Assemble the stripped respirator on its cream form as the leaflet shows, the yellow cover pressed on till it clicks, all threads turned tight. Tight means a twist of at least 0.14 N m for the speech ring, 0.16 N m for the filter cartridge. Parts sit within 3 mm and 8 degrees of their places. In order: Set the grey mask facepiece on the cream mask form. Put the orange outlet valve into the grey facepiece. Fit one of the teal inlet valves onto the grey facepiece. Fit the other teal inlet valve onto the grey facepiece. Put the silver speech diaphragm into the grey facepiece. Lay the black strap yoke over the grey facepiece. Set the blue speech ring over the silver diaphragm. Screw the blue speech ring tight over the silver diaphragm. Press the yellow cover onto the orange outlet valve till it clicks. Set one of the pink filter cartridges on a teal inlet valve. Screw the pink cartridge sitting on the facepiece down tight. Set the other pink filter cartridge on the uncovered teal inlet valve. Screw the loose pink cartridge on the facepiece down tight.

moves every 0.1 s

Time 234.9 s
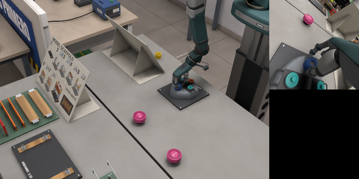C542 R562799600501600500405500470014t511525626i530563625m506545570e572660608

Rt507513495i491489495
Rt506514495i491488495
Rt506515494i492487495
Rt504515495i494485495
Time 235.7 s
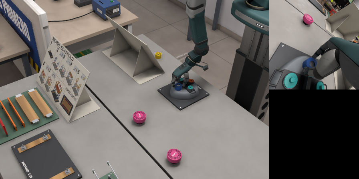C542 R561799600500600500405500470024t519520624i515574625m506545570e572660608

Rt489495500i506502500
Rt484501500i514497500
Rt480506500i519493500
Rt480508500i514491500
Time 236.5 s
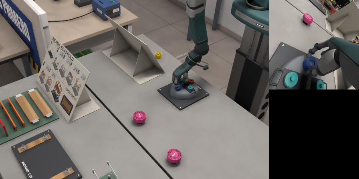C542 R562799601501600500404501470013t507526626i533562625m506545570e572660608

Ri492488496
Rt506512497i491488495
Rt506513496i490489495
Rt507513495i490489495
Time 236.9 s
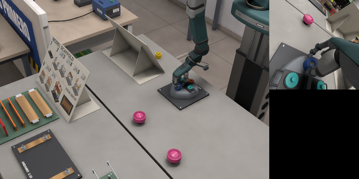C542 R562799600500600500405500470015t512524626i528564625m506545570e572660608

Rt507514495i490488495
Rt506515494i491487495
Rt505516495i493485495
Rt503515495
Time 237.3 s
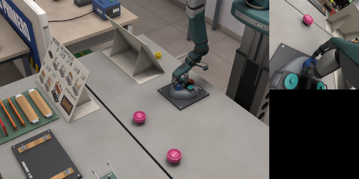C542 R561799600500600500405500470017t522525624i517569625m506545570e572660608

Rt496496500i496501500
Rt495493500i498504500
Rt494492500i498505500
Rt493494500i503503500
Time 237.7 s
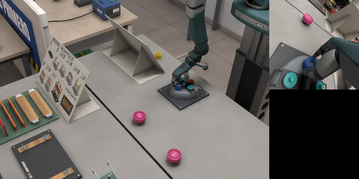C542 R562799601500600500405500470026t518518624i514574625m506545570e572660608

Rt486499500i511499500
Rt481504500i518494500
Rt479508500i517491500
Rt482509499i509491499
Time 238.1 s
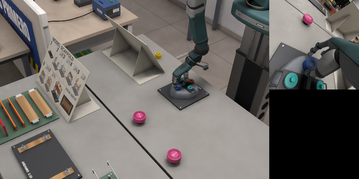C542 R562799600501600500404501470021t512521626i533568625m506545570e572659608

Rt489513498i499488498
Rt494518496i492484496
Rt496519496i491484496
Rt502513497i492487496
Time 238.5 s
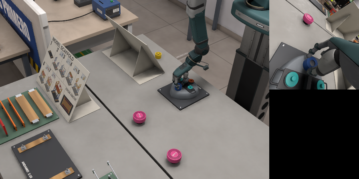C542 R562799600501600500405501470012t508526626i532561625m506545570e572660608

Rt504512497i492488496
Rt505512496i491489495
Rt506512496i491489495
Rt506513495i490489495
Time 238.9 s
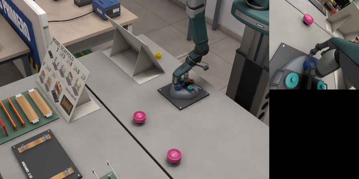C542 R562799600500600500405500470015t512525625i529564625m506545570e572660608

Rt506514495i491488495
Rt505514495i492487495
Rt503514495
Rt501514496i496485496
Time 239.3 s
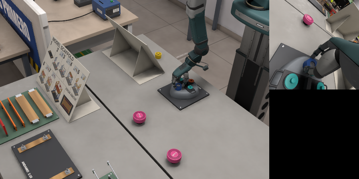C542 R561799600500600500405500470016t522525624i519568625m506545570e572660608

Rt493494500i497504500
Rt492491500i499506500
Rt490491500i502505500
Rt489496500i508501500
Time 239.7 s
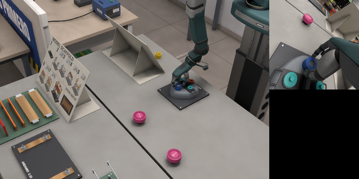C542 R562799601500600500405500470027t515518624i518575625m506545570e572660608

Rt484502500i513496500
Rt480506500i515492500
Rt481508500i510492500
Rt486511499i502489499
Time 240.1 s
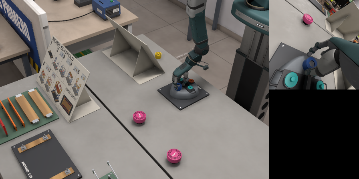C542 R562799600501600500404501471019t513522627i534567625m506545570e572659608

Rt492516497i494486497
Rt496519495i491483495
Rt499514497i492487496
Rt502512497
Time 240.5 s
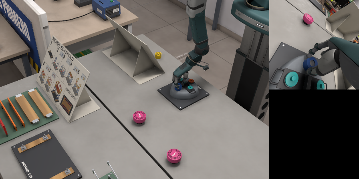C542 R562799600501600500405501470012t509526626i532561625m506545570e572660608

Ri492489496
Rt503512497
Ri492489496
Rt504513497
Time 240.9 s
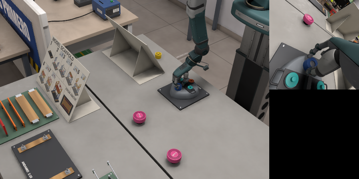C542 R562799600500600500405500470014t511525626i529563625m506545570e572660608

Rt504513496
Ri494489495
Rt503513496
Rt491498498i499504500
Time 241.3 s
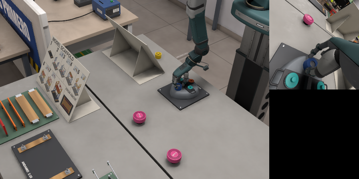C542 R562799600500600500405500470016t514524625i527565624m506545570e572660608

Rt488496499i501506501
Rt488495499i502506501
Rt492498499i503502500
Rt492500500i505498500
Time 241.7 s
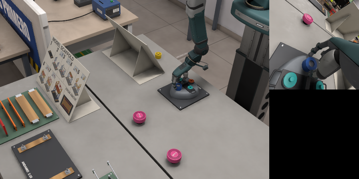C542 R561799601500600500405500470020t503523624i530571625m506545570e572660608

Rt491501500i506496500
Rt492502500i505496500
Rt498504500i501494499
Rt506510500i495489498
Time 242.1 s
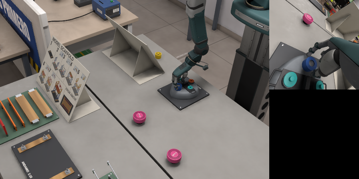C542 R562799601500600500405500470013t496527624i535565625m506545570e572660608

Rt512515499i491484496
Rt514511499i491486496
hold
Rt513510499i492487496
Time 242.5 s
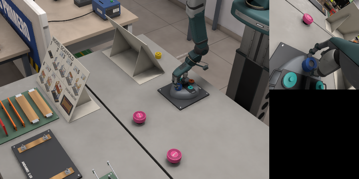C542 R562799601500600500405500470012t500527624i532563625m506545570e572660608

Rt512511499i493487496
hold
Rt512512498i493487495
hold
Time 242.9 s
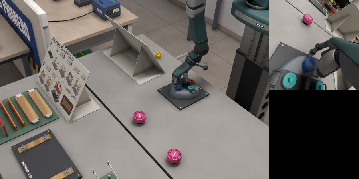C542 R561799601500600500405500470015t503525624i530565625m506545570e572660608

Ri493487495
Rt511513498
Rt507516497
Rt503510498i497491497
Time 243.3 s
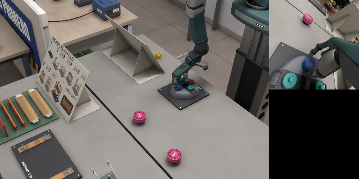C542 R561799601500600500405500470016t504524624i528566625m506545570e572660608

Rt498500499i501501499
Rt496496500i502504500
Rt499495500i499505500
Rt505494500i494505500
